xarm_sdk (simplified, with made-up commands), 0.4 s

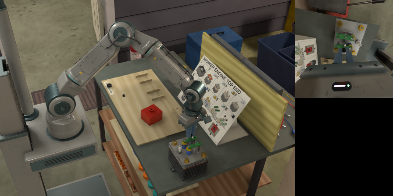R 542 -256 889, 0 0 -100, -96 -28 0, 12. Base. Camera -26 -1170 1926, 29 72 -62, 93 -38 0
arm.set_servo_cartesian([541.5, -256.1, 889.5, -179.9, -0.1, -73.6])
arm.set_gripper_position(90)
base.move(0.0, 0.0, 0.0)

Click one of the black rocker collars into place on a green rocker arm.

arm.set_servo_cartesian([541.1, -255.1, 876.1, -180.0, -0.1, -73.6])
arm.set_gripper_position(2)
